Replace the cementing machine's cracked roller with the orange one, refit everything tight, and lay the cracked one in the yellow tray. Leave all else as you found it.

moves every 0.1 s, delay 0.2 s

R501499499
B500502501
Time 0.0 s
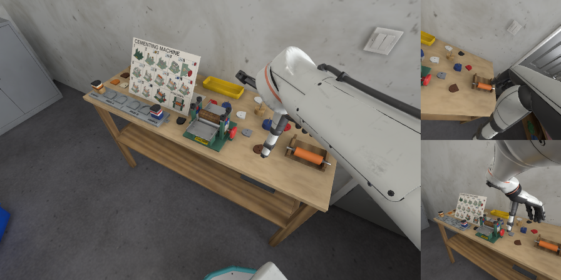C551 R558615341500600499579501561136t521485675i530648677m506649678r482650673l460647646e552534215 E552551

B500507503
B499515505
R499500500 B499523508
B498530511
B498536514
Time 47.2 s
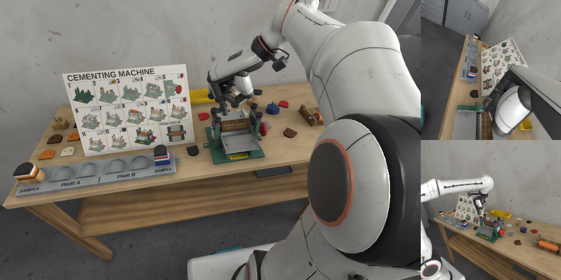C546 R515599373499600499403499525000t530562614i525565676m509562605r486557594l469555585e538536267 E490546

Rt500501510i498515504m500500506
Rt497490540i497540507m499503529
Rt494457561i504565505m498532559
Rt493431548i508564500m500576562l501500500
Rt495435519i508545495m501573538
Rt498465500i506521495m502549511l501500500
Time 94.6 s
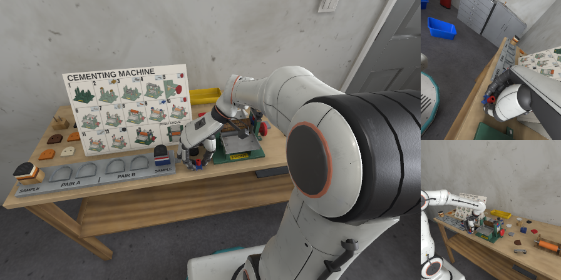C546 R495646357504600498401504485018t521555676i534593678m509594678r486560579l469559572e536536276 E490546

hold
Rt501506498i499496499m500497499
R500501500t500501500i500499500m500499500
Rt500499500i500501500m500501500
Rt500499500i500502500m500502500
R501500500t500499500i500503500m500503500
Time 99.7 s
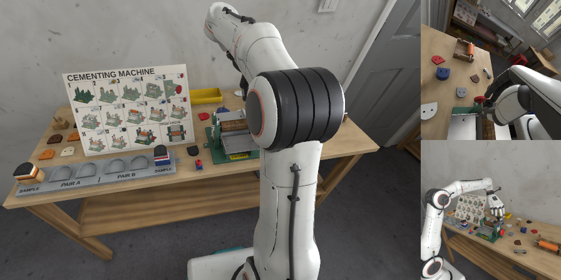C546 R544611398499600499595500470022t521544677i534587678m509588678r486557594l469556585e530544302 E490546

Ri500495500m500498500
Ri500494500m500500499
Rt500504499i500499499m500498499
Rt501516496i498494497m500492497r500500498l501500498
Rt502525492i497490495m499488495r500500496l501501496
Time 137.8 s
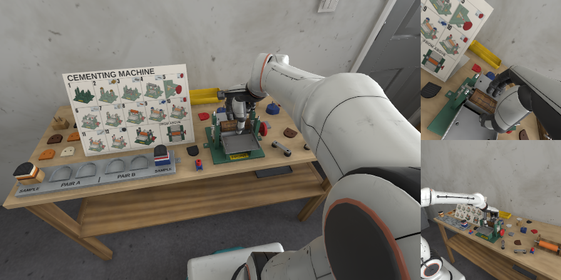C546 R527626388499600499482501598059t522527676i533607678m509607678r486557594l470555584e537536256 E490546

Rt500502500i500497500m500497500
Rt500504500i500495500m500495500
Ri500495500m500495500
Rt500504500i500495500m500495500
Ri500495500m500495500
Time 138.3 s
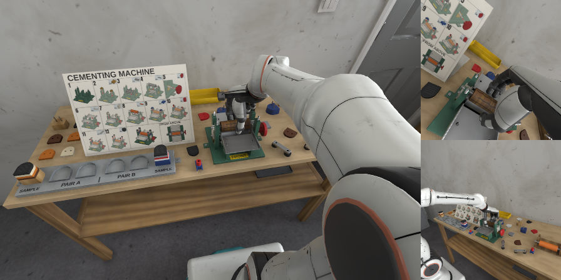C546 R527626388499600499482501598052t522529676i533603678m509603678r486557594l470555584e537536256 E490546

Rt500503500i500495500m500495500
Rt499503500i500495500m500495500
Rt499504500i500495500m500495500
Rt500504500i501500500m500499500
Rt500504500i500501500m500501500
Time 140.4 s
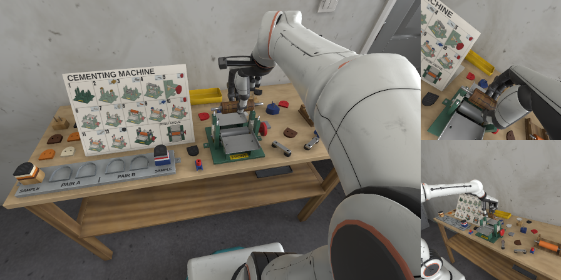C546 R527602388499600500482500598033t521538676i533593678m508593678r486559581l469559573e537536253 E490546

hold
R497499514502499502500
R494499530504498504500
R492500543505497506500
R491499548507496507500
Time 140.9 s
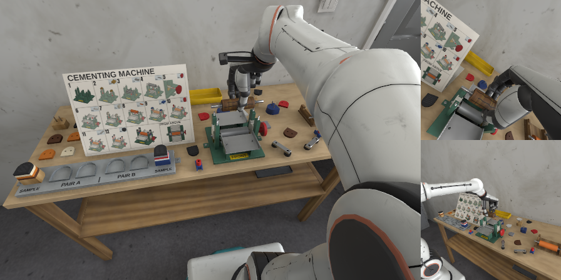C546 R527602391498600500481499598033t521538676i533593678m508593678r486560580l469560573e537536255 E490546

R490499550507496507500
R490499550507497507500
R489501550508497507500
R487503550508497507500
R484506548507498507500
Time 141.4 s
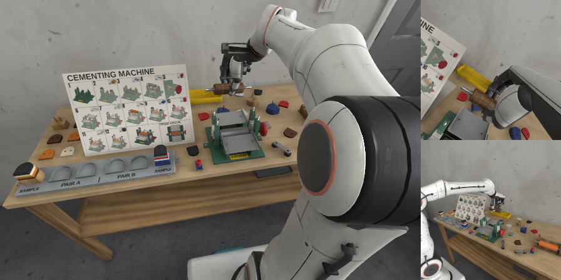C546 R521602416486599509475488596033t521538676i533593678m508593678r486560580l469560573e538537277 E490546

R481508547506498507500
R478512544506498506500
R475515541505499505500
R471518539505499504500
R469521537504499504500
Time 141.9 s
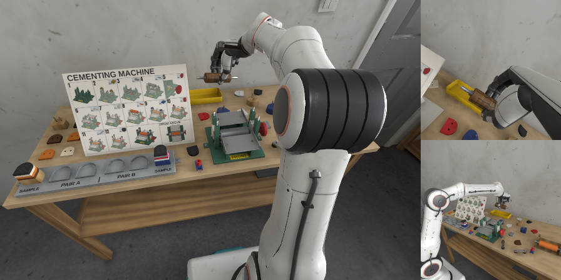C546 R511607443475596516472477593033t521538676i533593678m508593678r486560580l469560573e538543300 E490546

R471524533504500504500
R475525529504500503500
R483525519503500502500
R491523509
R497513503
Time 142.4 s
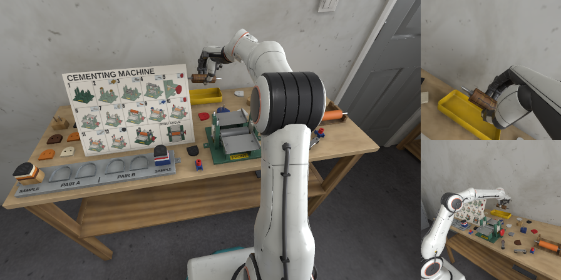C546 R496620462470593519471472592033t521538676i533593678m508593678r486560580l469560573e535554318 E490546

R500504500
hold
hold
hold
hold
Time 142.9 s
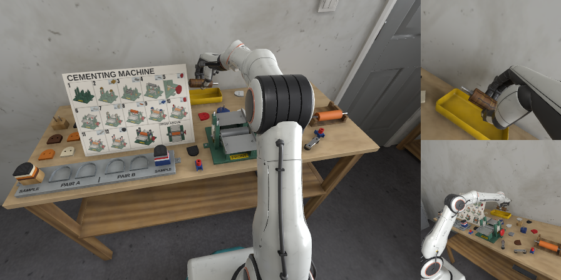C546 R493627464469593521472470591033t521538676i533593678m508593678r486560580l469560573e534556321 E490546

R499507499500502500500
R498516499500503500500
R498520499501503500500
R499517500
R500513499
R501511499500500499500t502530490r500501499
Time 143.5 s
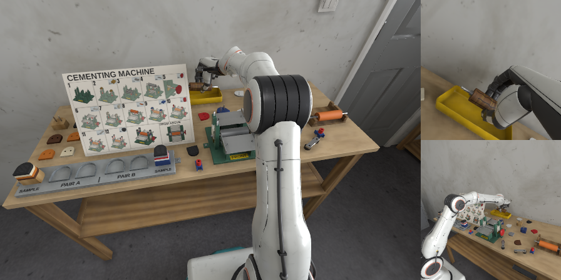C546 R493633465470593522475470592033t521538676i533593678m508593678r486560580l469560573e533557321 E490546

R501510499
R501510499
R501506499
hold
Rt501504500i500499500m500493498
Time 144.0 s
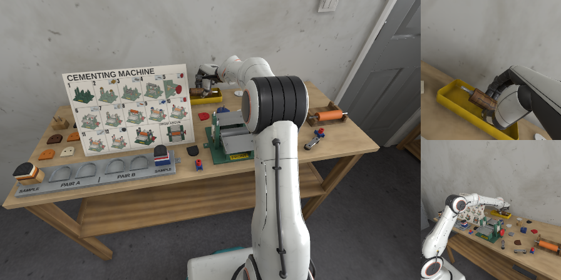C546 R492640465471593523475470592032t521539676i533592678m508592678r486561580l469560572e533558323 E490546

Rt500495504i500499500m500498501r500500501
R500504498t500493504m500500501l501499501
Rt499487505i501503501m501505502r500499502l501499502
Rt499475507i501512502m501513503r500496505l501497507
Rt498467508i501517502m501518503r500498507l501497509
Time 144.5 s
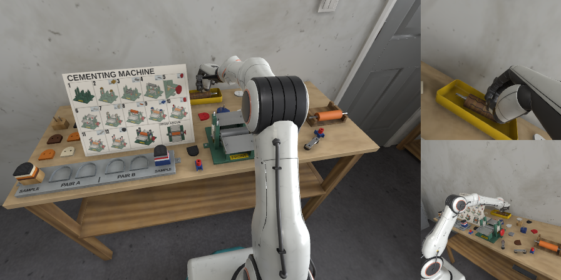C546 R493639465471593523475469592000t523567668i532581675m508580674r486561580l469559573e533558323 E490546

Rt498466508m500514502r500499506l500498505
Rt498465508i501507501r500500503l500500502
R499512498498500500500t497464507r500500503l500500503
Rt497464506r500500503
Rt497466504r500500503
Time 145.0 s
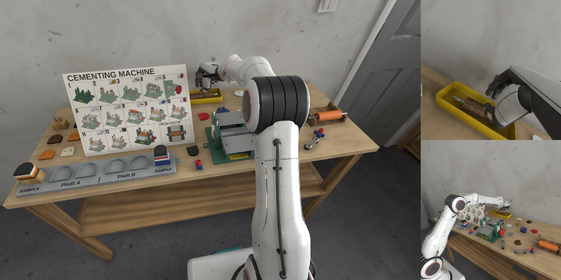C546 R493637466470592524476468592026t523552672i533599678m509599678r486558588l469556581e533558323 E490546

Rt497473503r500500503
R498507500t498492501
R500489498t499504500l501499501
R501478496t500509500
R502471495t501514499
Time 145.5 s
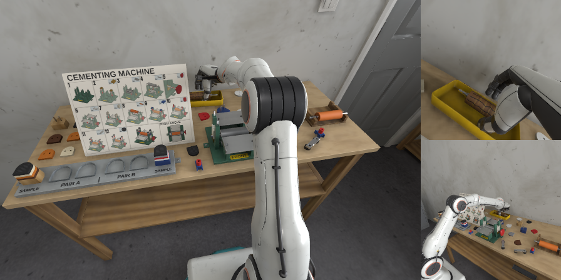C546 R492641465471593522476471592064t520514678i534600678m509600678r486557593l469556584e533559323 E490546

R502471494t501513499
R502475493
R502482494
R501490496
Rt500501500
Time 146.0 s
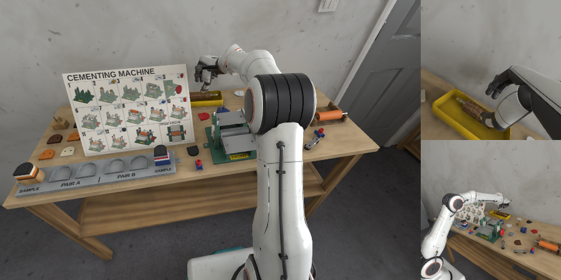C546 R493628463470593523476470592047t521531677i534600678m509600678r486557593l470555585e533554319 E490546

R500499499
hold
R503497499t500498500i500503500m500503500
R513491495t500493500i500508500m500508500
R527486491500501499500
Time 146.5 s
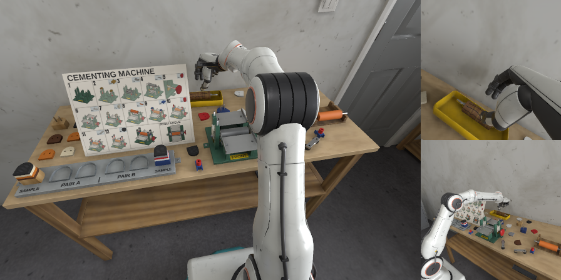C546 R493625462470593522476470592045t521533677i534600678m509600678r486557593l470555585e533554317 E490546

R541488488500501498500
R550495486499501497500
R553499484498501498500
R554498484498501497500
R554499484499501497500
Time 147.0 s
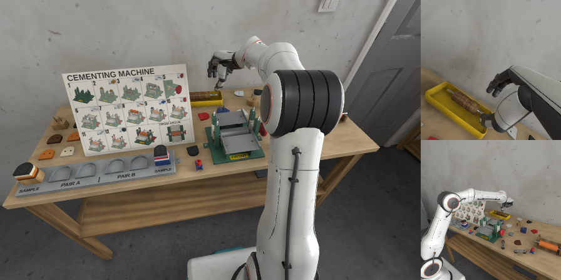C546 R512621457474594523476471593060t521526677i534607678m509607678r486557593l470555585e538550312 E490546

R555499484499502497500
R554499484498502497500
R553498484498501497500
R554499484498501497500
R554499484498501497500
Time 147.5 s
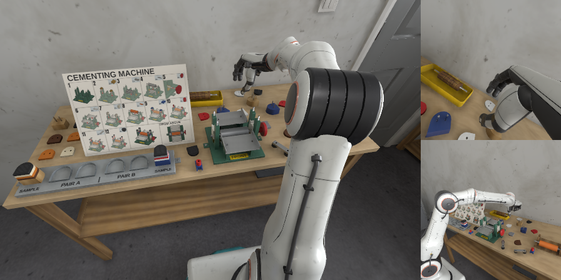C546 R541621448478595522478473594060t521526677i534607678m509608678r486557593l470555585e545546306 E490546

R554499484498501497500
R555498484498502497500
R554498484498502497500
R553498484499501497500
R553499484499501497500
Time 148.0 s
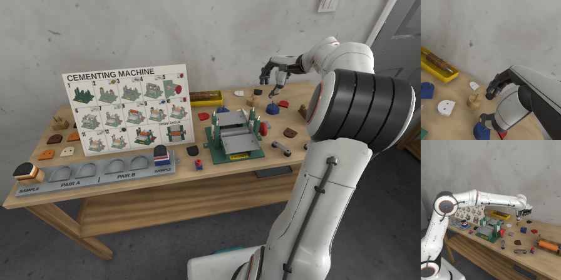C546 R570620440483596521479476595060t521526677i534607678m509608678r486557593l470555585e553546303 E490546

R553498484498502497500
R552499484498502497500
R553498484498501497500
R552498484499501497500
R553498484499502497500
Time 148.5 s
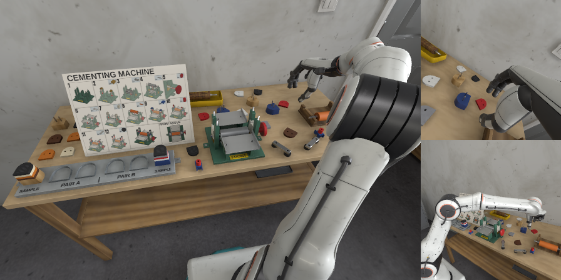C546 R602620431489598519480479596060t521526677i534607678m509608678r486557593l470555585e563549303 E490546

R553498484499502497500
R551499485499501497500
R545507487499501497500
R536517489499501497500
R520524494499501498500
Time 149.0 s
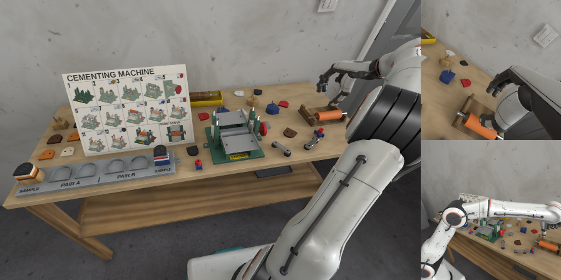C546 R628620424493598518481481596060t521526677i534607678m509608678r486557593l470555585e573554305 E490546

R505525498
R498516499
R498505499
hold
hold
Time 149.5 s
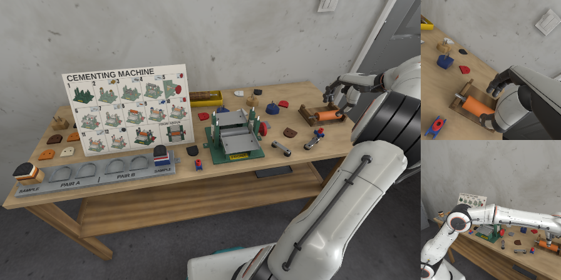C546 R635630422495598517482482597060t521526677i534607678m509608678r486557593l470555585e578558306 E490546

hold
hold
R498499499
R497498499
hold
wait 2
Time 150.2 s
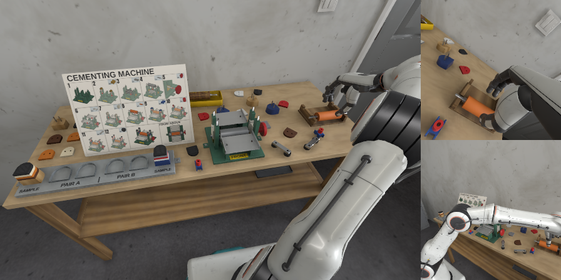C546 R635630422496598517482482597060t521526677i534607678m509608678r486557593l470555585e577557306 E490546

R499507498
R498516498
R498520498
R498517499
R499515499
R499514499
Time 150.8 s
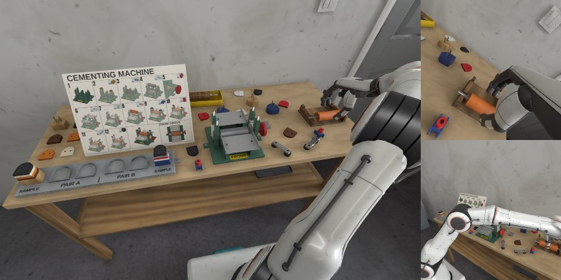C546 R634637422496598517482482597060t521526677i534607678m509608678r486557593l470555585e578558307 E490546

R499508499
hold
hold
hold
hold
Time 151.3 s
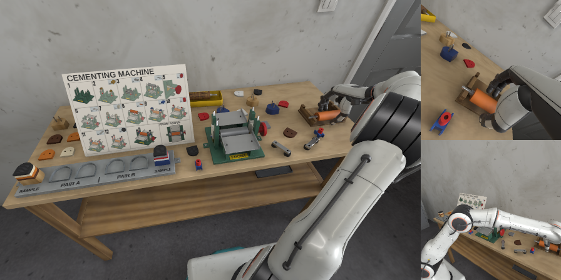C546 R634642422496598517482482597060t521526677i534607678m509608678r486557593l470555585e578559307 E490546

Rt500508500i500494500m500495500
hold
Rt500507500i500494500
Rt500505500i500494500m500496500
Rt500505500i500494500m500496501
Rt500505500i500494500m500496501
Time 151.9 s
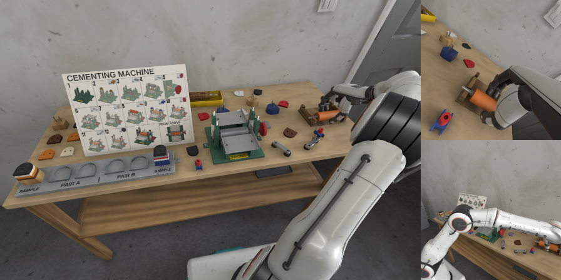C546 R634642422496598517482482597046t521534677i534601678m509603678r486557593l470555585e578559307 E490546

Rt500500499i500494500m500495500
Ri500498500m500494500
Ri499500499m500494499
Rm500494499
Rt501511498i499492498m500495498r500500499l500501498
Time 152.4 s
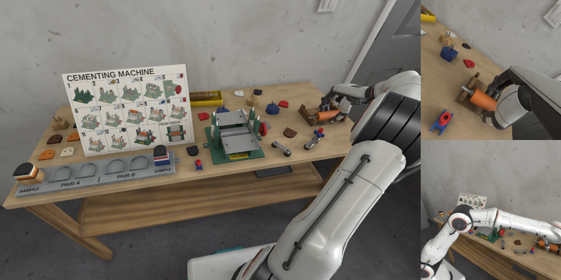C546 R634642422496598517482482597038t521535676i534595679m509595678r486557593l470555585e578559307 E490546

Rt502523495i499487497m500491496r500500496l501500496
Rt503532491i498483496m499487494l501501496
Rr500500496l501501496
R499490499m499486495r500500496l501501496
R499475499r500500496
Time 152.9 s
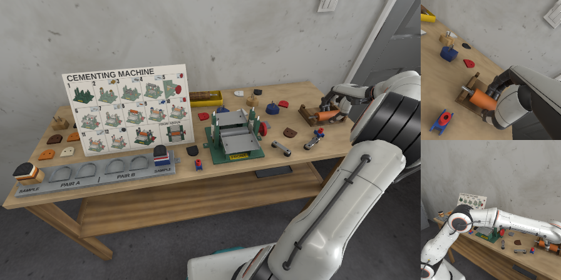C546 R634642422496598517482482597034t521538676i534593678m509593678r486557590l470556581e578559307 E490546

R500458499r500501496l500501497
R499447499r499501496l500501497
R493446497
R482451494499500500500r499501496l500501497
R468463490
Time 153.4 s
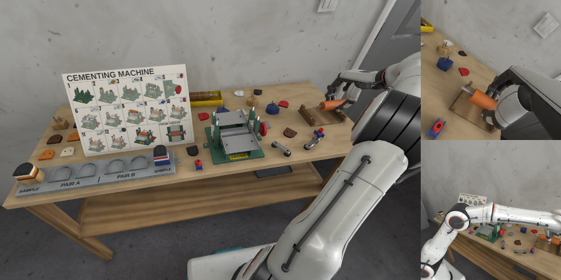C546 R634624422496598517482482597034t521537676i533592678m509593678r486558583l470558576e577556305 E490546

R456478487498500500500
R449488484497500500500r500502499l500501499
R448492484497500500500
R447492484497500500500
R447493484497499500500
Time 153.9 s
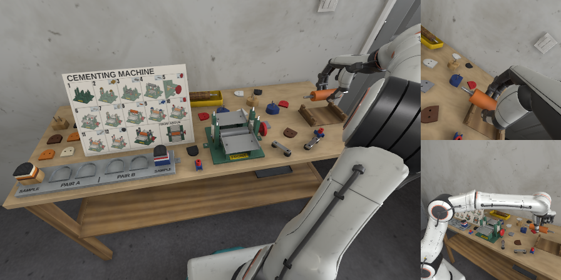C546 R614611415496599514483485597034t521537676i533592678m509593678r486560580l469559573e564546296 E490546

R447492483497499500500
R449492484
R448492484497499500500
R448493484497499500500
R448492484497500500500
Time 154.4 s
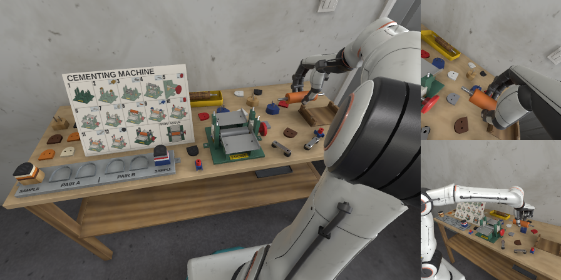C546 R586607407497599511482489598034t521537676i533592678m509593678r486560580l469560573e548538281 E490546

R448492484497500500500
R448492484497499500500
R449493484497499501500
R449493484497500501500
R449493485497500500500
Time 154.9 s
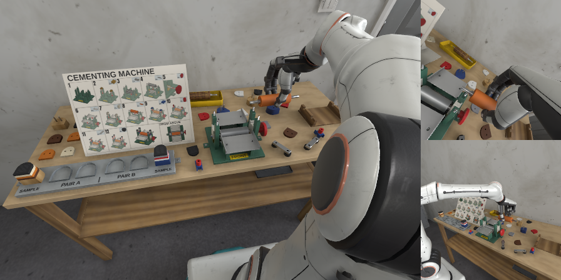C546 R555604397499600505482495598034t521537676i533592678m509593678r486560580l469560573e537536264 E490546

R448494485
R451498485498499501500
R461505488498499501500
R475515492498499501500
R488517496
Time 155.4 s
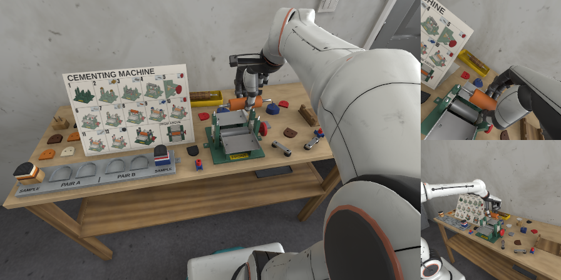C546 R531603390499600501482499598034t521537676i533592678m509593678r486560580l469560573e537536255 E490546

hold
hold
R501498500
hold
hold
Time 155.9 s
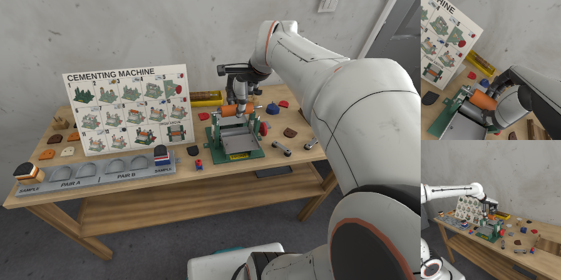C546 R526608389499600500481500598034t521537676i533592678m509593678r486560580l469560573e537536253 E490546

R501499499
R502500500i498483495m500487495r500501499
hold
R501499500
hold
hold
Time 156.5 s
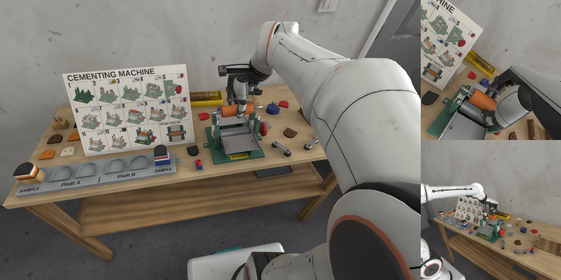C546 R527609389499600500481500598034t521537676i534592678m509593678r486561579l469560572e537536254 E490546

R501509500500501500500
R501520500500501501500
R501526500
R501524500
R500522499
R500517499
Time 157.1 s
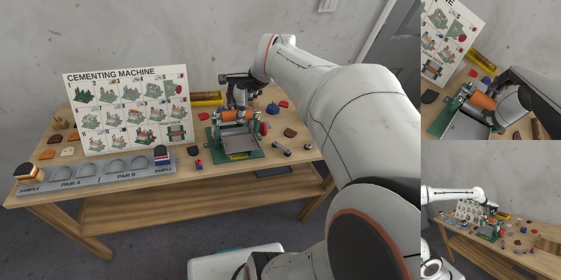C546 R527616389498600500482500598034t521537676i534592678m509593678r486561579l469560572e537536255 E490546

R500513500
R500511500
R500506499
hold
hold
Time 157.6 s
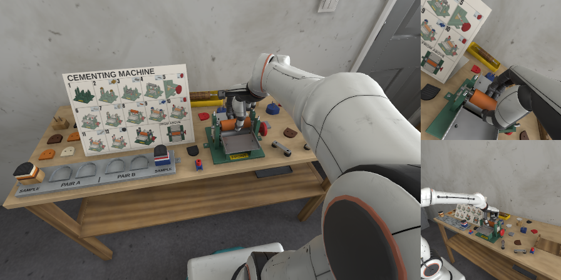C546 R527625389498600500482500598034t521537676i534592678m509593678r486561579l469560572e537536257 E490546

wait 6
Rt503526493i498486496m499490497
R501501500t501511498i499494499m500496499
Rt500499500i500501500m500500499
Rt500499500i500501500m500501500
R500500499t500499500i500502500m500502500
